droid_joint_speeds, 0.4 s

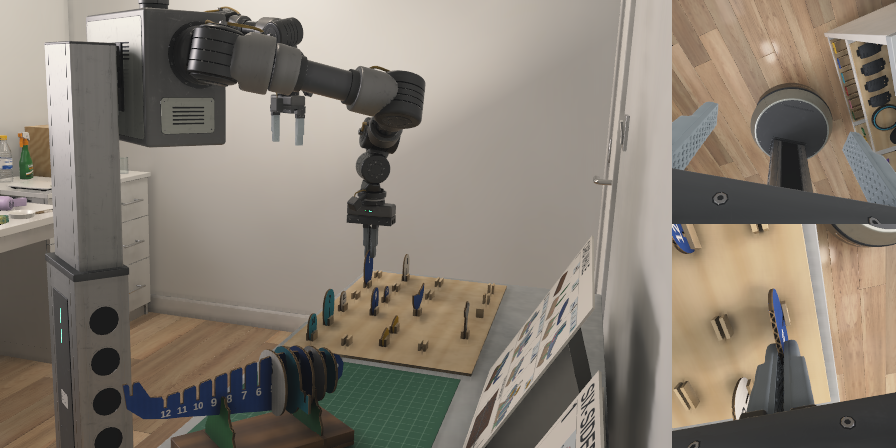R joints 79 26 -107 91 -68 -11 119, 507 -208 89, 1 0 -100, -58 81 0, 3. L joints 105 25 -98 107 -84 13 172, 501 168 332, 0 0 -100, 0 -100 0, 110. Torso joints 860. Base. Camera -604 -1583 515, 58 79 -20, 81 -59 3

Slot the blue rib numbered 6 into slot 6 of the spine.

[0.27, 0.35, -0.06, 0.53, -0.08, 0.09, 0.03, 1.00, 0.00, -0.01, 0.00, -0.01, 0.00, 0.00, 0.00, 0.00, 0.001, 0.000, 0.000, 0.000]
